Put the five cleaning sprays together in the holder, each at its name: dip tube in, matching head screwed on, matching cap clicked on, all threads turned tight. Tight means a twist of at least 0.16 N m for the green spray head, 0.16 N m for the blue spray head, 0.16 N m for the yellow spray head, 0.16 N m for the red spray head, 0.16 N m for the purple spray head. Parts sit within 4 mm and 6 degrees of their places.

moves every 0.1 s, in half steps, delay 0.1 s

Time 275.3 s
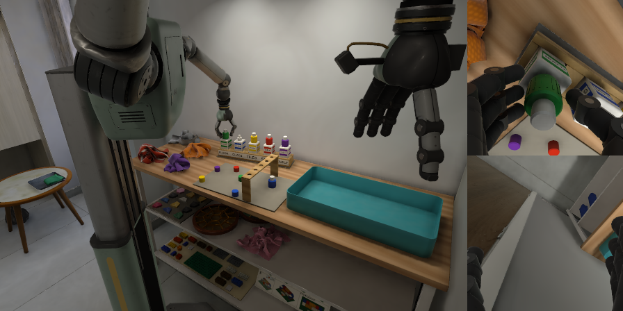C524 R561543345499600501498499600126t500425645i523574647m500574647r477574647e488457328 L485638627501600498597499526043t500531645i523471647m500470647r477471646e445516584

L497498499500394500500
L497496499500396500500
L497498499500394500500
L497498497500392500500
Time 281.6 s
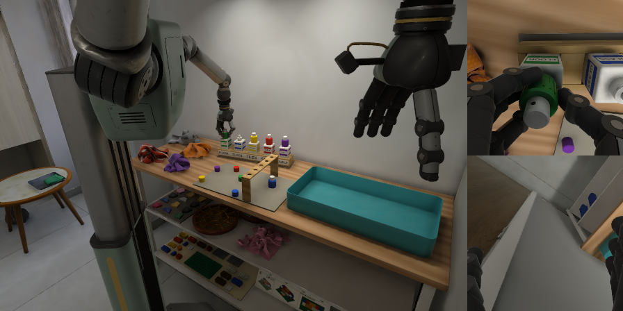C524 R561543345499600501498499600126t500425645i523574647m500574647r477574647e488457328 L485638627501600499586499449031t500520644i523488644m500471648r477497642e446516584

Lt500501499i500499500m500500499r500497500
L499498496t500503499i500497500m500498499r500494500
Lt500508500i500488501m500495499r500484503
Lt500511501i500481502m500492499r500477505
Lt500509501i500479501m500493498r500471505
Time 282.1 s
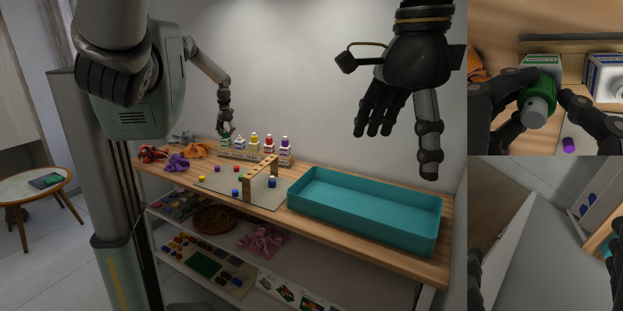C524 R561543345499600501498499600126t500425645i523574647m500574647r477574647e488457328 L485638626501600499586499448040t500524644i523483644m500466647r477492642e446516584

Li500481501m500497499r500469503
L497498499i500495501m500501500r500488502
L499496498i500502501m500504501r500500501
L499480498i500506500m500505500r500506500
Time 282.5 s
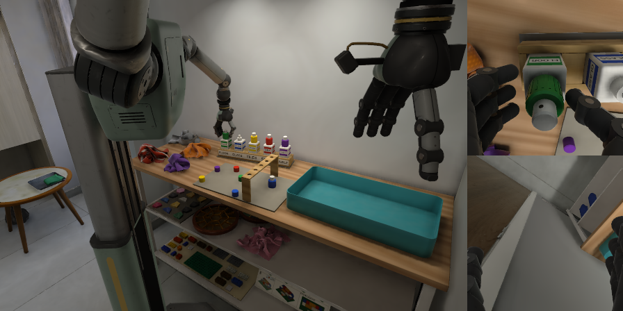C524 R561543345499600501498499600126t500425645i523574647m500574647r477574647e488457328 L485638627501600499586499448051t500531644i523465646m500463646r477463646e446516584

L499462498r500505500
L497452497500490500500m500504500r500503500
L498454494500478500500i500501500m500503500
L503458489503468501500m500503500
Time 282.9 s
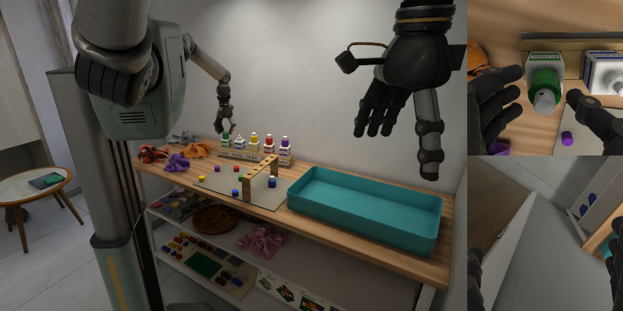C524 R561543345499600501498499600126t500425645i523574647m500574647r477574647e488457328 L485632627501600499587499451047t500531644i523470646m500467646r477469647e443512583

L510466478503462501500t500502500i500499500m500501500r500499500
L516474470503462501500r500499500
L520480462504462501500
L520486458504462501500
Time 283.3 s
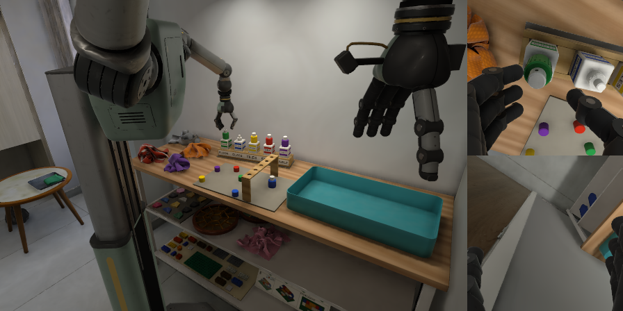C524 R561543345499600501498499600126t500425645i523574647m500574647r477574647e488457328 L488624622499600501598501478046t500532644i523469646m500469647r477469647e439508583

L520488458503462501500
L520490458503462501500
L522492457504462499500
L522494457504462499500
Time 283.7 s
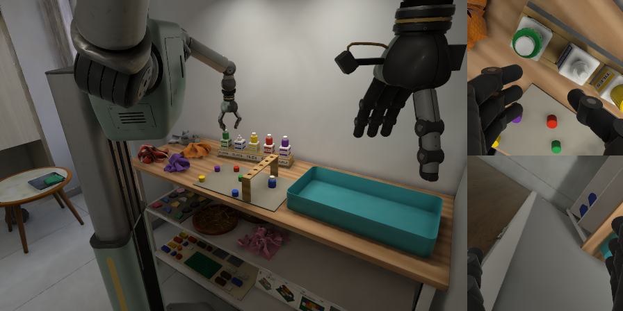C524 R561543345499600501498499600126t500425645i523574647m500574647r477574647e488457328 L493622613498600504600502507046t500533644i523469646m500469647r477469647e439508583

L520494456504460501500
L522494455504462501500
L522494455504462499500
L520496458504462499500
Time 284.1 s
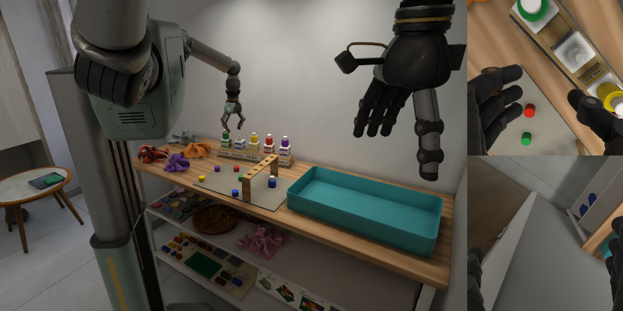C524 R561543345499600501498499600126t500425645i523574647m500574647r477574647e488457328 L497621605496600506595502532046t500533644i523469646m500469647r477469647e440509583

L522496457504462499500
L522496457504462499500
L522496455504462499500
L520496458506460498500
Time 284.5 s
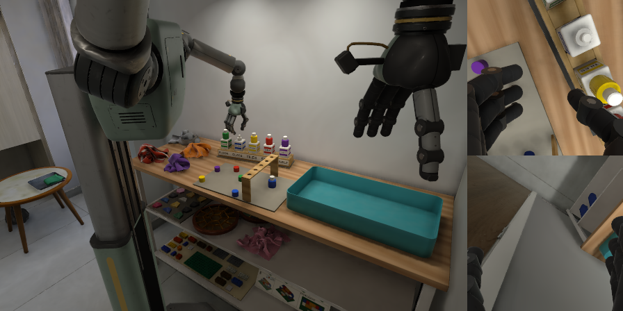C524 R561543345499600501498499600126t500425645i523574647m500574647r477574647e488457328 L503621596495600507580500560046t500533644i523469646m500469647r477469647e443512583

L522496457506460498500
L522496455506462498500
L522496455506462498500
L520498458506462498500
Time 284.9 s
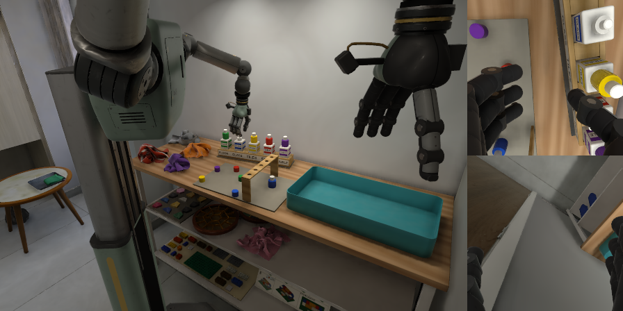C524 R561543345499600501498499600126t500425645i523574647m500574647r477574647e488457328 L507620588494599509562497579046t500533644i523469646m500469647r477469647e447514584

L522498457506462498500
L522498455505462496500
L522498457505462496500
L520498458506462498500
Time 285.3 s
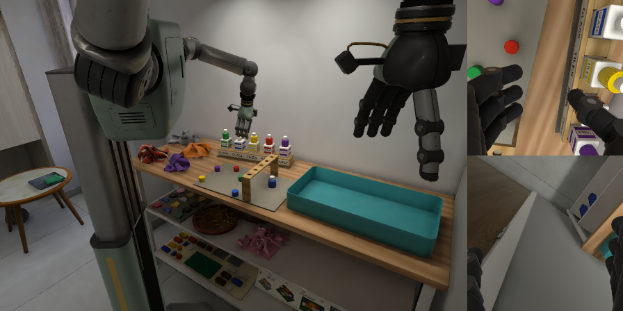C524 R561543345499600501498499600126t500425645i523574647m500574647r477574647e488457328 L513620578492599512534492594046t500533644i523469646m500469647r477469647e454520583

L520498458508462498500
L520498458507464496500
L519498460505466496500e538514494
L519500460505466496500e546504492
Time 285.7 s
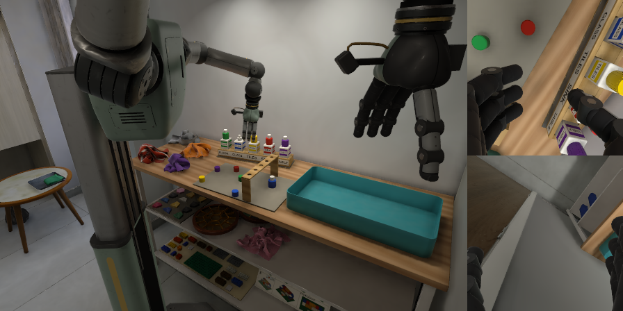C524 R561543345499600501498499600126t500425645i523574647m500574647r477574647e488457328 L517620570491599514510487599046t500533644i523469646m500469647r477469647e460523583

L521498460505464496500e551496490
L519500460507464496500e553490489
L521500460507462496500e554496485
L523498459507462496500e554494485
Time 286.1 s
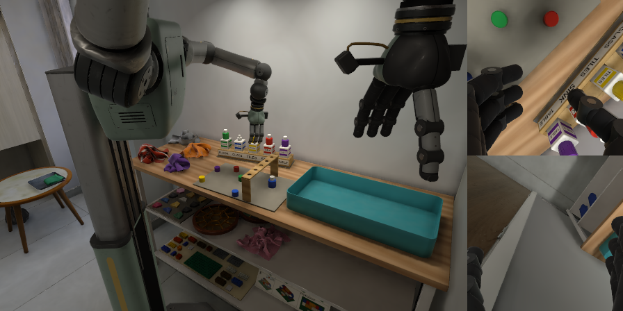C524 R561544345499600501498499600126t500425645i523574647m500574647r477574647e488457328 L522620561489598516480482596046t500533644i523469646m500469647r477469647e472523580

L520502458507462496500e559496479
L522500457509462495500e553496481
L520502456507462496500e557496476
L520504458506462494500e557492474
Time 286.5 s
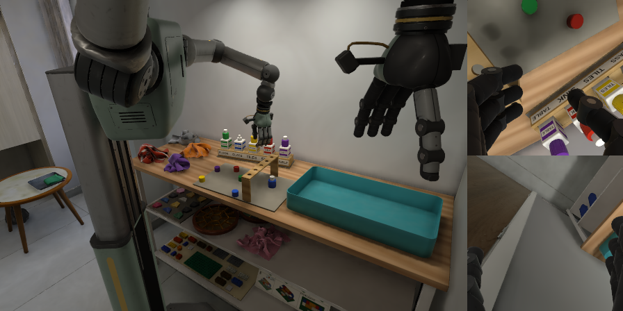C524 R561543345499600501498499600126t500425645i523574647m500574647r477574647e488457328 L527621553488598518456479587046t500533644i523469646m500469647r477469647e481522577

L520504458506462494500e560484471
L519506460508464493500e559480469
Re506502506 L521504460508464493500e558478465
L521504460508462493500e558478463
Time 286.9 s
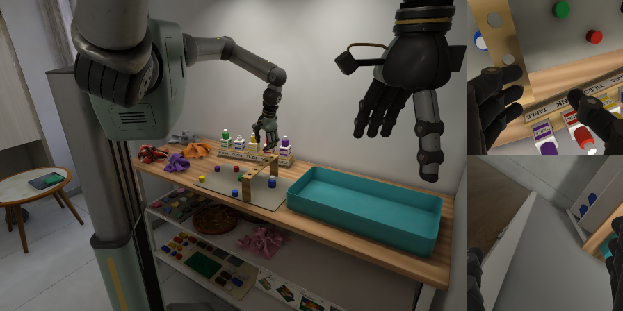C524 R561543345499600501498499600126t500425645i523574647m500574647r477574647e488457328 L532622543486597520431476568046t500533644i523469646m500469647r477469647e495517570

L520506462508462493500e551490463
L518510463508462493500e547500464
L516512464508464493500e545500463
L518512465508464493500e546496460
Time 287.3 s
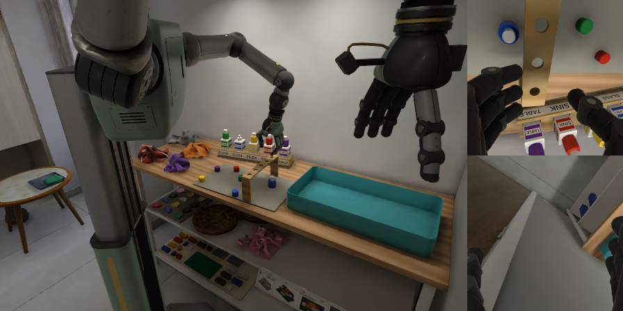C524 R561543344499600501498499600126t500425645i523574647m500574647r477574647e488457328 L537624535484596522413476544046t500533644i523469646m500469647r477469647e506516562

L516512465508464493500e542502460
L517514467508462493500
L513518469508462493500
L514520470508464491500
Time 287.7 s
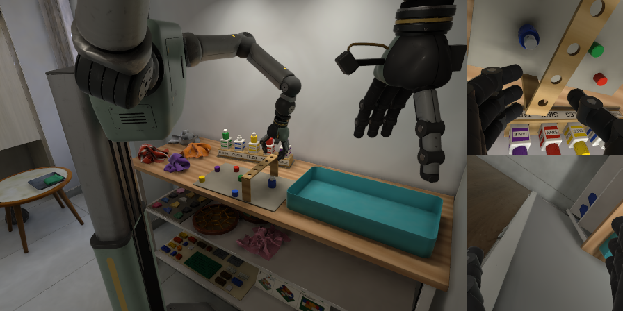C524 R561544344499600501498499600126t500425645i523574647m500574647r477574647e488457328 L540627529483596524405478521046t500533644i523469646m500469647r477469647e512517556

L511522476510464491500
L508526479510464491500
L508528479510464491500
L505530484510464493500
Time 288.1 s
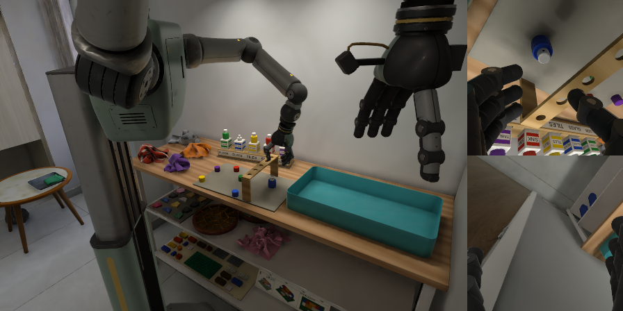C524 R561543344499600501498499600126t500425645i523574647m500574647r477574647e487457328 L544633523482595526402484489046t500533644i523469646m500469647r477469647e518523548

L501534491510464493500
L501526496506474494500
L499510498503490495500
L498500501501498497500
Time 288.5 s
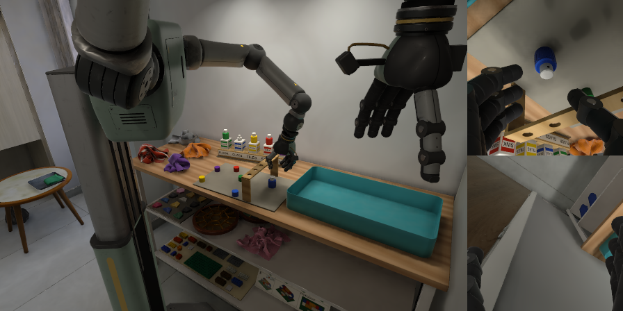C524 R561543344499600501498499600126t500425645i523574647m500574647r477574647e487457328 L545639521480594527406489467046t500533644i523469646m500469647r477469647e520528545

L496498501
Re510492499
L496510501501490497500
L497528503506476494500
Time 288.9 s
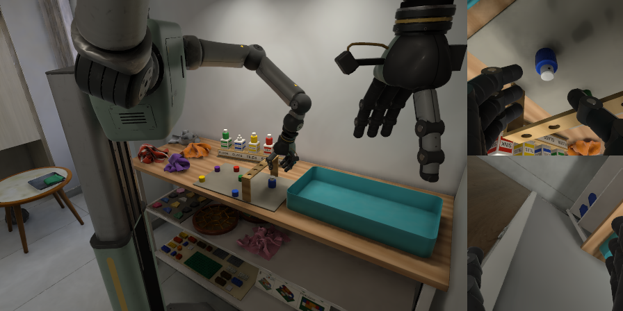C524 R561543344499600501498499600126t500425645i523574647m500574647r477574647e488456327 L545639521480594527407490466046t500533644i523469646m500469647r477469647e520527544

L493538504510470493500
L493534504508470491500e492546496
L492528507506476494500e477566507
L492520509505484496500e471566509
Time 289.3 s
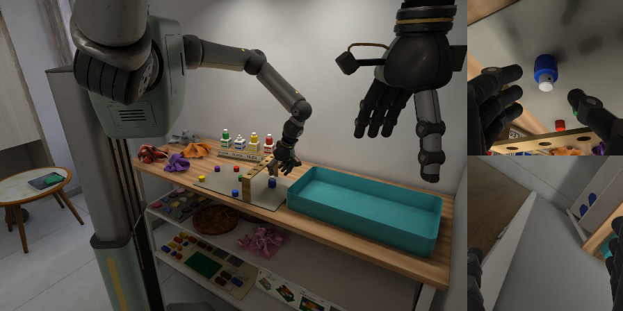C524 R561544344499600501498499600126t500425645i523574647m500574647r477574647e488456327 L544647521479594528416497446046t500533644i523469646m500469647r477469647e518538543

L494510508503490497500e482542504
Le494518500
hold
hold
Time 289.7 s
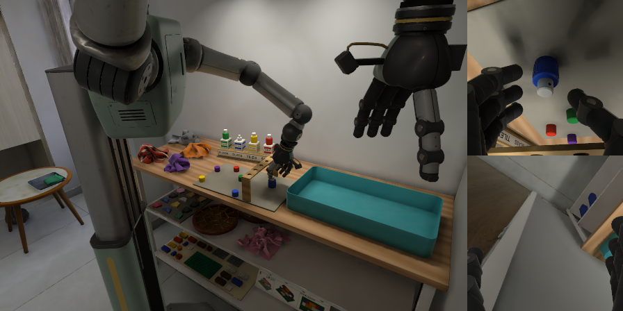C524 R561543344499600501498499600126t500425645i523574647m500574647r477574647e488456327 L543649523478593529420500441046t500533644i523469646m500469647r477469647e515543544

L496502499
L490510503
L483522507503500501500
L481538514e503512489
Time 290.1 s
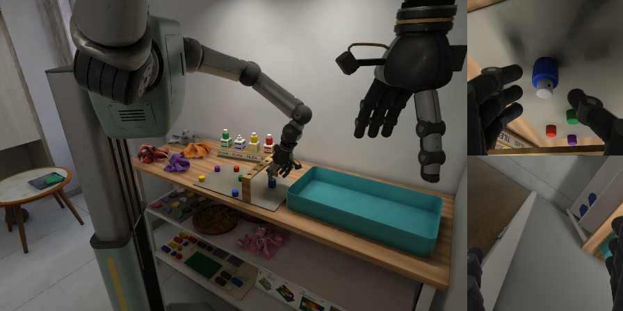C524 R561543344499600501498499600126t500425645i523574647m500574647r477574647e488456327 L542650523478593529419500441046t500533644i523469646m500469647r477469647e515544544

L484550516e503512489
L488544516
L491532511
L494516506
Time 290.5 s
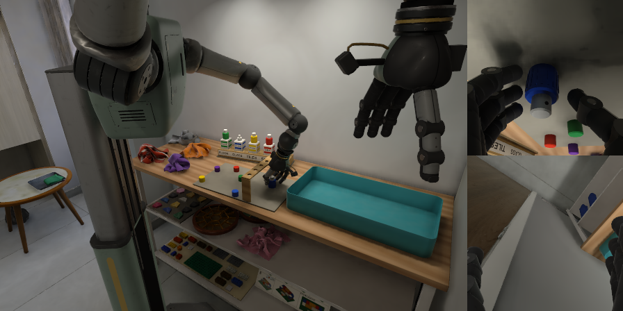C524 R561543344499600501498499600126t500425645i523574647m500574647r477574647e488456327 L540659526478593530419500441046t500533644i523469646m500469647r477469647e515547543

hold
hold
Lt500499500i500501500m500502500r500502500
Lt500496500i500505500m500505500r500505500
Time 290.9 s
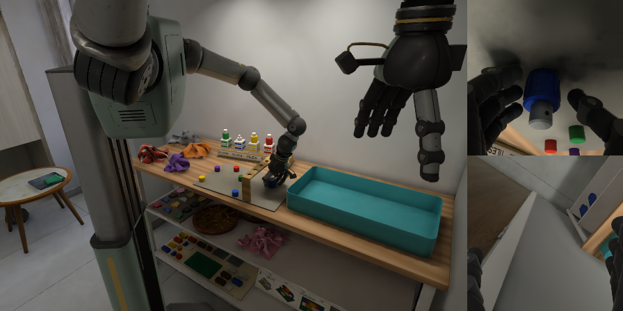C524 R561543344499600501498499600126t500425645i523574647m500574647r477574647e488456327 L539661526478593530419500441046t500533644i523469646m500469647r477469647e514548543

Lt500492500i500508500m500508500
Lt500491500i500504500m500505500r500505500
Lt500496500i500504500m500505500r500505500
Lt500496500i500504500m500504500r500505500
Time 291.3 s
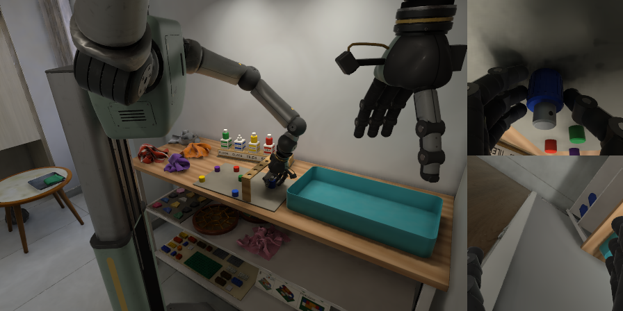C524 R561543344499600501498499600126t500425645i523574647m500574647r477574647e488456327 L539661526478593530419500441034t500526644i523475646m500475647r477474647e514548543

Lt500497499i500502500m500504499r500502499
Lt500491497i500504499m500506498r500503498
Lt500487496i500505498m500508497r500504498
Lr500504499
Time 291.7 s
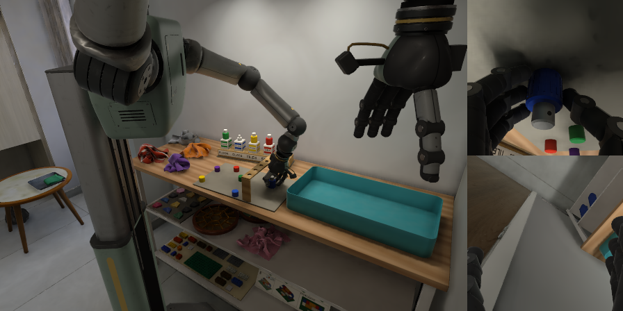C524 R561543344499600501498499600126t500425645i523574647m500574647r477574647e488456327 L539661526478593530419500441032t500524644i523478646m500475647r477479645e514548543

Lt500488497i500505499m500512497r500505499
Lm500514497
Li500504500m500516496r500503500
Lt500489497m500517496r500503500
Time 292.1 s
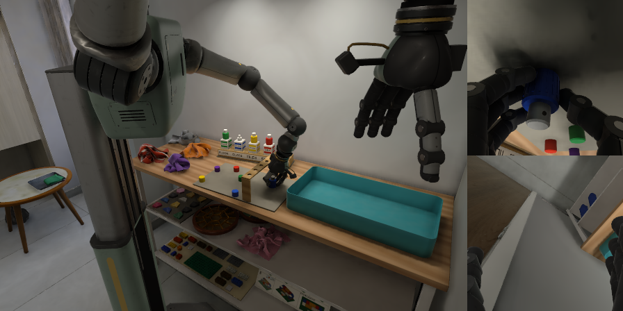C524 R561543344499600501498499600126t500425645i523574647m500574647r477574647e488456327 L539661526478593530419500441030t500521644i523482645m500473647r477483644e514548543

Li500504499
L499500503t500488496m500517496
Lm500516496
Lt500490497i500502500m500513497r500501500
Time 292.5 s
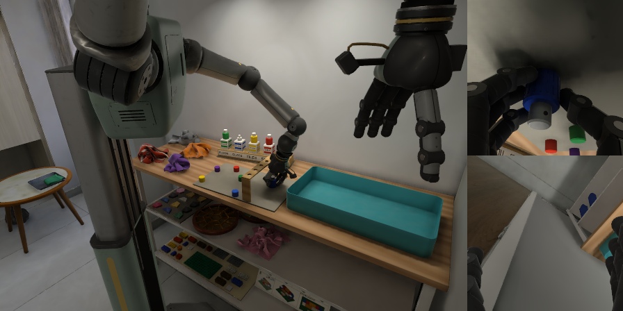C524 R561543344499600501498499600126t500425645i523574647m500574647r477574647e488456327 L539661526478593530419500441030t500522644i523483645m500474647r477485645e514548543

Lt500491497i500501500m500512497r500499500
Lt500492498
Lt500493499i500501500m500511498
L499492498t500494498i500501500m500512497r500499500
L502476493500502500500i500499500m500514497r500499501
L508450487499506498500t500494498m500510498
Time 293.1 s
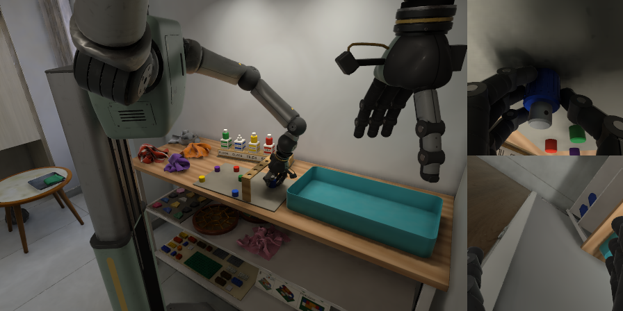C524 R561543344499600501498499600126t500425645i523574647m500574647r477574647e488456327 L540660526478593530419500441031t500522645i523483645m500474647r477484645e515547543

L515424481497514499500t500495499r500498501e518446505
L515406481497520499500t500495499m500510497e525422505
L513400488497520499500m500511497e519414509
L502402506498520501500t500495499e508406518
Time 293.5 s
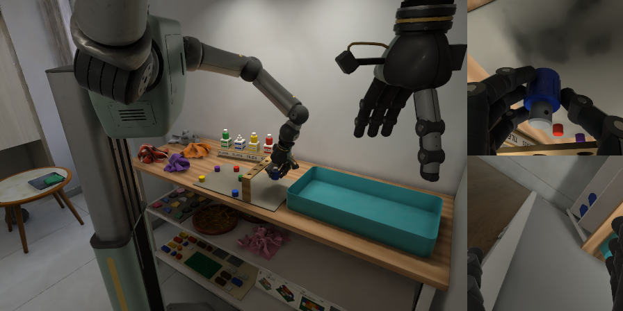C524 R561543344499600501498499600126t500425645i523574647m500574647r477574647e488456327 L543646523482593531414500449031t500523645i523482645m500474647r477482646e517537545

L489412531498522501500e493410530
L474432558498522501500e471420547
L463452583498520501500e447444565
L455470598498520501500e429470573
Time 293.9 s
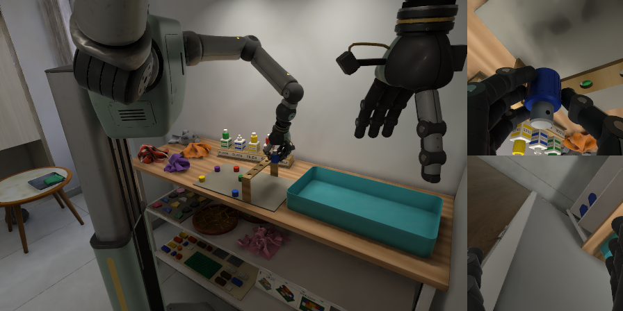C524 R561543344499600501498499600126t500425645i523574647m500574647r477574647e488456327 L541628529488594532407500464031t500523645i523482645m500475647r477482646e515517553

L453486603500522500500e415492577
L453496603500522500500m500510498
L453498605500522500500
L453500605502522499500t500495499i500499501m500509498
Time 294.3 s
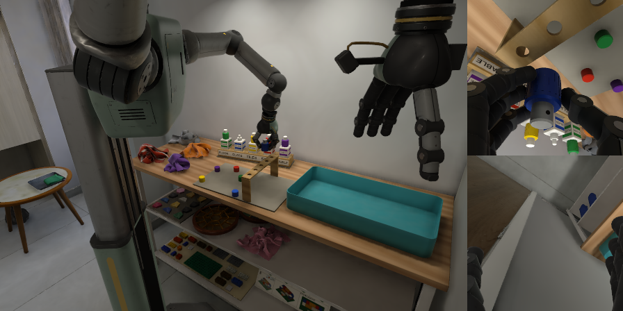C524 R561543345499600501498499600126t500425645i523574647m500574647r477574647e488456327 L531624553494594533402500481031t500523645i523482645m500475647r477482646e490514573

L453500603502522499500
L452498601502522499500m500508498e381520542
L452498601502522499500t500496499r500499500e377524530
L453498603503522501500i500499500m500507498
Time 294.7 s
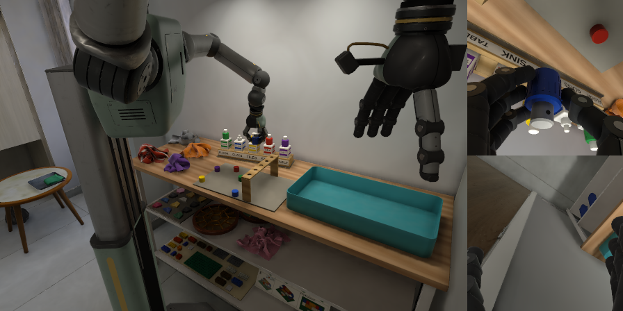C524 R561543345499600501498499600126t500425645i523574647m500574647r477574647e488456327 L522624573499594534400501495031t500524645i523481646m500475647r477482646e470516581

L453498605503522501500t500497499r500498500
L454498600504522499500
L454498600504522499500m500508498r500499500
L455498596504520501500t500494498i500501500m500509498r500501500
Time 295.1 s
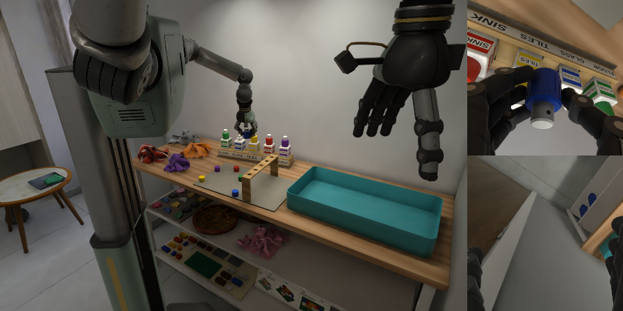C524 R561543345499600501498499600126t500425645i523574647m500574647r477574647e488456327 L513624595505594535401501511032t500524645i523480646m500475647r477480646e446520584

L460498586504518501500t500491497i500503499m500510497r500503499
L470500564502516499500t500490497m500511497
L479504540502510499500
L490504520502506499500
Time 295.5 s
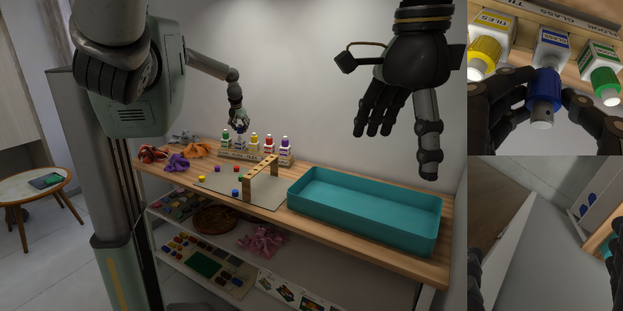C524 R561543345499600501498499600126t500425645i523574647m500574647r477574647e488456328 L504625614509593536403500524031t500523645i523482646m500475647r477482645e433520582

Lt500492498
Lt500493498
hold
Lm500510497
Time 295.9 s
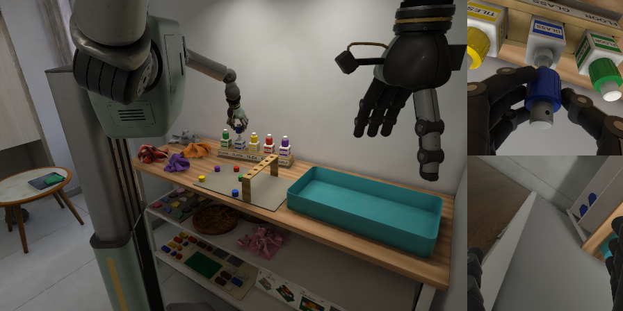C524 R561543345499600501498499600126t500425645i523574647m500574647r477574647e488456328 L503626617510593536404500527031t500523645i523483645m500475647r477483645e432520582

Lm500511497
Lt500494498
L498498494
hold
hold
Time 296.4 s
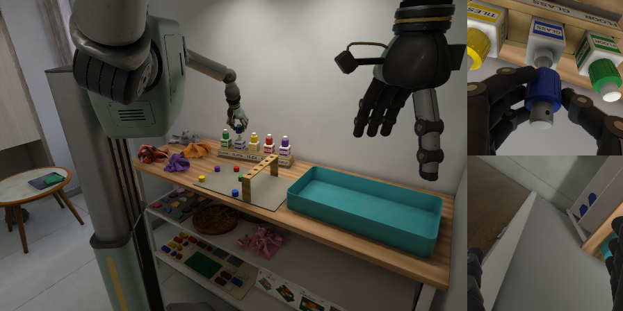C524 R561543345499600501498499600126t500425645i523574647m500574647r477574647e488456328 L503626616510593536404500527031t500523645i523483645m500475647r477483645e432520582

hold
L499502498499500498500t500492498
L500508500499500496500
L501510502499500496500e500506500
L501512502
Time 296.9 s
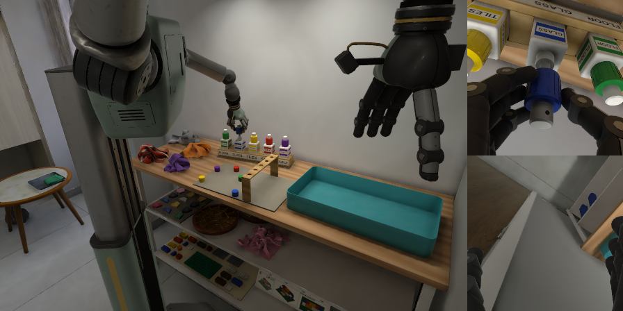C524 R561543345499600501498499600126t500425645i523574647m500574647r477574647e488456328 L504627617512593535404502527031t500523645i523483645m500475647r477483645e432520582

L500516500499500498500
L497522499
L497520497t500494498
L497516499
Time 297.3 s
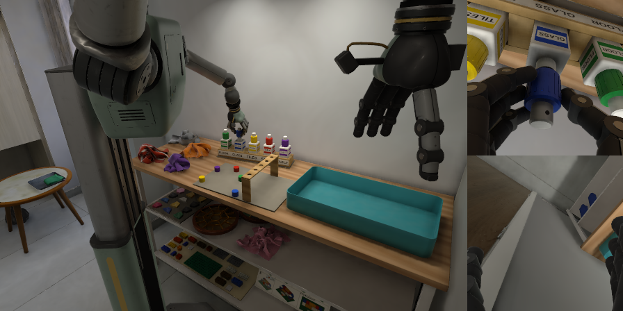C524 R561543345499600501498499600126t500425645i523574647m500574647r477574647e488456328 L504632617513593535404503527031t500523645i523483645m500475647r477483645e434521582

L497512499
L497510499500502500500e511496503
L497504499499514498500e504490501
L497500499500526500500
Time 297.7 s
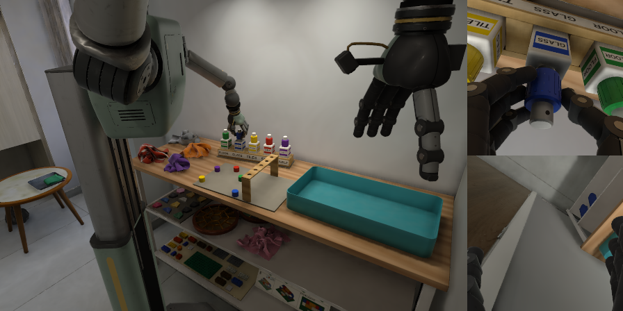C524 R561543345499600501498499600126t500425645i523574647m500574647r477574647e488456328 L504635617514593534405503531031t500523645i523483645m500475647r477483645e436519583

L495498497500532500500t500492498
L496498499501534497500m500512497
L496498501501532497500e477502495
L496498501500530500500
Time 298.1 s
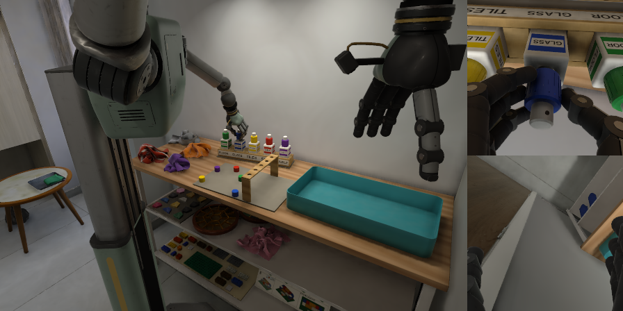C524 R561543345499600501498499600126t500425645i523574647m500574647r477574647e488456328 L504635617523593530415504553031t500523645i523483645m500475647r477483645e431519582

L498498501500528500500
L497498499500526500500
L497498499500526500500
L498498501500528500500
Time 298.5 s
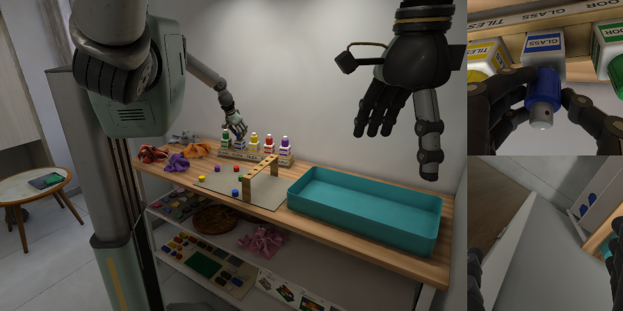C524 R561543345499600501498499600126t500425645i523574647m500574647r477574647e488456328 L504635617528593525428504569031t500523645i523483645m500475647r477483645e429518581

L496498501500526500500t500494498m500511497
L498498501500526500500
L498498501500526500500
L498498501501526497500t500496499i500499501m500510498r500499501
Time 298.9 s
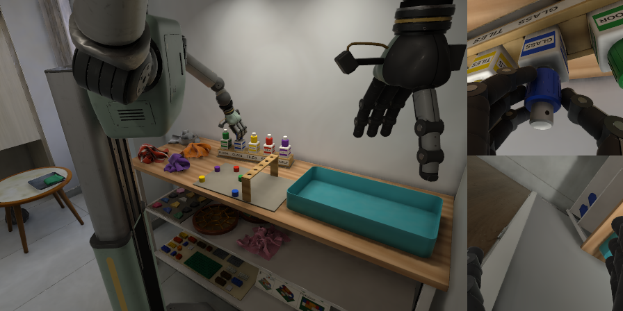C524 R561543345499600501498499600126t500425645i523574647m500574647r477574647e488456328 L504635617533593519443504582031t500523645i523483645m500475647r477483645e428517581

L498498501501528497500t500498500i500498501m500509498r500498501
L496498499500528500500e500502500
L497498499500526500500
L498500501500526500500i500499500m500508498
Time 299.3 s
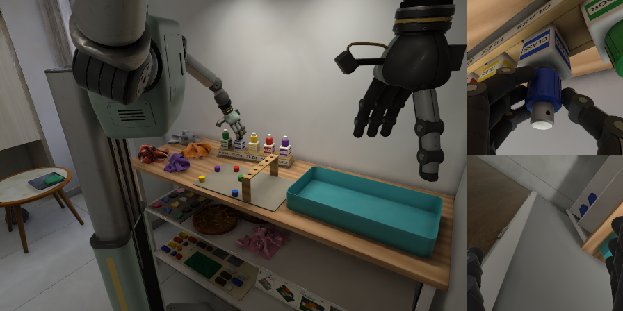C524 R561543345499600501498499600126t500425645i523574647m500574647r477574647e488456328 L504635618537592512460504592032t500524645i523481646m500475647r477481646e428517581

L498500501500528500500r500499500
L498498501500528500500i500499500
L498498501500526500500
L498498501500526500500
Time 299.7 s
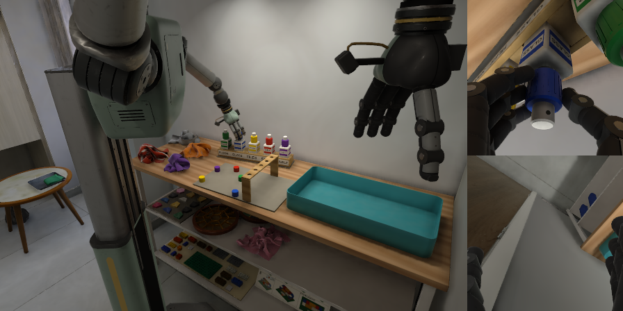C524 R561543345499600501498499600126t500425645i523574647m500574647r477574647e488456328 L504635618539592504480504598031t500524645i523480646m500475647r477480646e430516582

L498498501502528499500
L498500501502528499500
L498498501500526500500
L498498501500526500500t500496499m500508498
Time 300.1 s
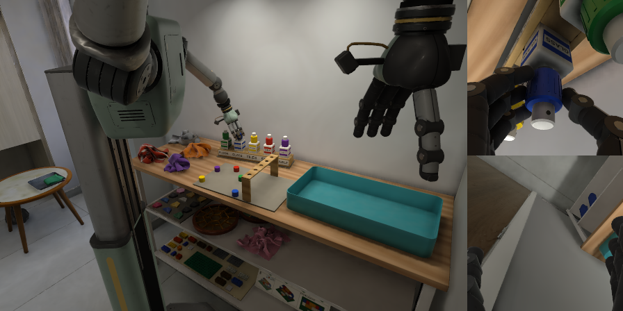C524 R561543345499600501498499600126t500425645i523574647m500574647r477574647e488456328 L504635618539592498498503600031t500524645i523480646m500475647r477480646e432516582

L498500501500526500500t500495499i500501500r500501500
L500500500500526500500t500497499i500500499r500500501
L500498500500526500500t500496499
L498498501502528499500t500495499r500501500
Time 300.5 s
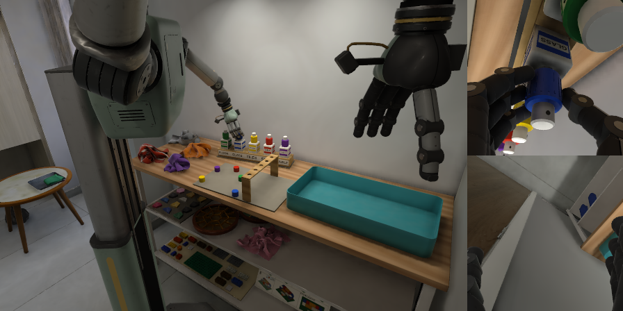C524 R561543345499600501498499600126t500425645i523574647m500574647r477574647e488456328 L504635618538592489520503598031t500524645i523481646m500475647r477480647e436516583

L498498501502528499500i500501500
L501498502500528500500t500497499i500500501m500507498r500500499
L500498500500526500500t500497499m500508498
L500498500500526500500r500499500
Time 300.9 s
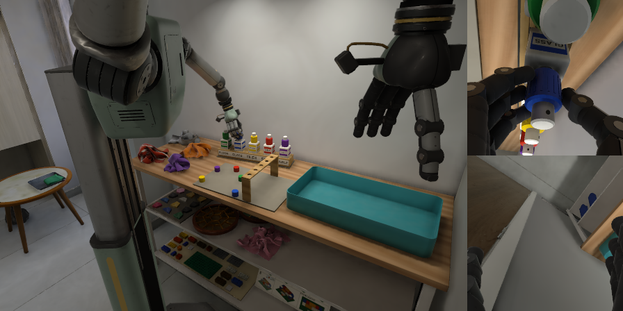C524 R561543345499600501498499600126t500425645i523574647m500574647r477574647e488456328 L504635618535592482539503592031t500524645i523480646m500475647r477481646e441517583

L500498500500526500500
L500498500502528499500
L500498500502528499500t500496499
L500498500500526500500
